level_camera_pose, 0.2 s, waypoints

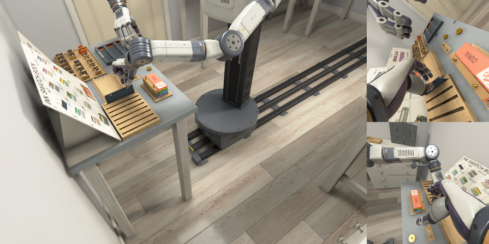R -215 480 932, 41 90 -17, -2 -17 -98, 86, tips 15 -4 124, 21 97 125, 4 96 125, -12 98 122, -28 95 107. L -268 584 792, -31 95 -8, 54 10 -83, 12, tips 15 -33 125, 24 -60 125, 6 -60 125, -10 -40 66, -21 -39 60. Base. Camera 1467, -5 72 69, 100 6 0
R446620483541590483498483402086t500500500i500500500m500500500r500500500l500500500 L433646448469595492554510417012t500500500i500500500m500500500r500500500l500500500 B500500500

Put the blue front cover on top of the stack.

R446620483541590483498483402077t500505500i500494500m500496501r500494500l500498501 L433650448469595492554510417012i500501500r500500501l500501500
